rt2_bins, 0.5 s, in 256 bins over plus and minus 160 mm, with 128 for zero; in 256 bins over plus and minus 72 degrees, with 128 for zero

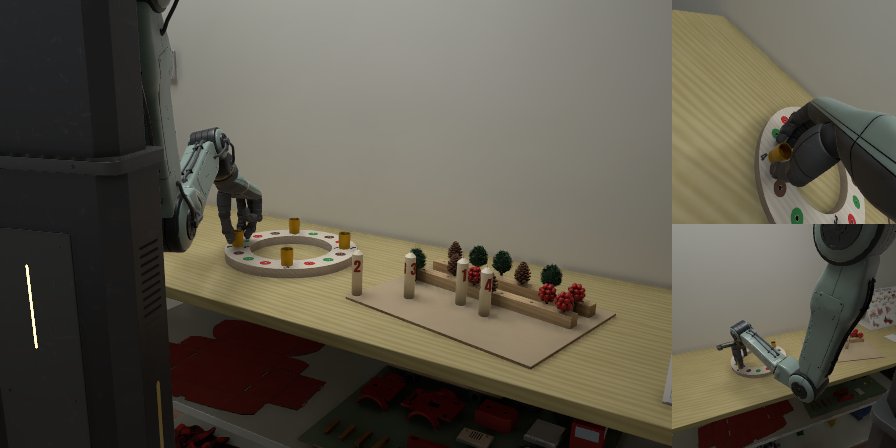R 617 83 56, -1 0 -100, 98 -20 -1, 34, tips 19 30 149, 31 82 150, 8 83 150, -13 48 79. Base. Camera -813 -559 506, 93 26 -26, 27 -96 1

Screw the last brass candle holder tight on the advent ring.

0 128 127 128 128 128 188 180 128 128 128 128 128 128 128 128 128 128 128 128 128 128 128
